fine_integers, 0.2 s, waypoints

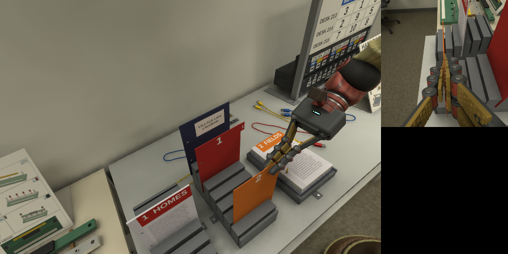R 454 412 233, 7 85 -51, 100 -8 0, 0. Base. Camera 304 688 630, 67 -36 -65, -58 -80 -15
45396,41168,23334,-16718,-15397,-9473,39,0,0,0

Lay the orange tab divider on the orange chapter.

45141,38404,26765,-16684,-15402,-9448,0,-3,-15,0
